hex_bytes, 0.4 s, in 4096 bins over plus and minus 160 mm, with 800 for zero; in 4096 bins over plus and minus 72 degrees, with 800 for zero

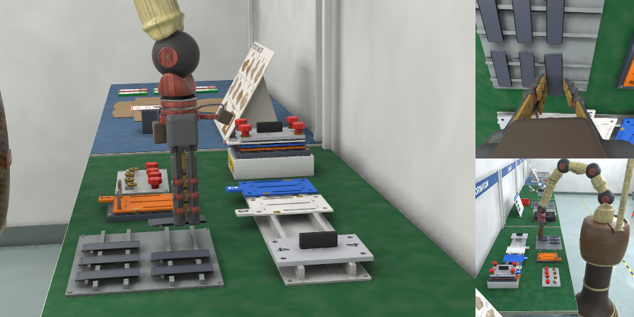R -104 403 1361, 2 100 0, -19 0 98, 37. Base. Camera 1277, -1 22 97, 100 2 0

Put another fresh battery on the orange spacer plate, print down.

855AC47347DD80A3F2C5A800800800
